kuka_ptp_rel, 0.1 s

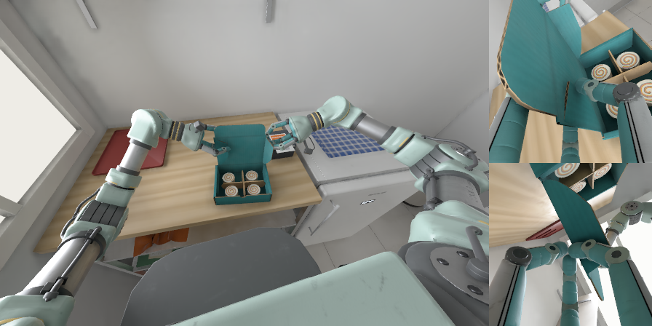R joints 61 63 -60 96 -67 70 64, 505 -216 1015, 14 88 -46, -45 47 76, 4, tips 0 -12 144, 8 2 141, -9 4 143. L joints 54 13 -36 84 122 -97 71, 527 -72 1014, -13 -88 -46, -99 15 -1, 10, tips 0 15 144, 10 -6 143, -11 -7 143. Torso joints 366. Base. Head -15 48. Camera 102 -23 1399, 64 -17 -75, -26 -97 0

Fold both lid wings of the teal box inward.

R: GRIP(0.8)
R: SET_thumb({thumb_x 0.0, thumb_y 7.2, thumb_z -3.3})
R: SET_index({index_x -7.7, index_y -4.3, index_z -4.1})
R: SET_middle({middle_x 9.2, middle_y -5.1, middle_z -4.5})
L: GRIP(0.0)
L: SET_thumb({thumb_x 0.0, thumb_y -1.3, thumb_z -0.1})
L: SET_index({index_x -0.6, index_y 1.0, index_z -0.9})
L: SET_middle({middle_x 1.6, middle_y 1.0, middle_z -0.1})
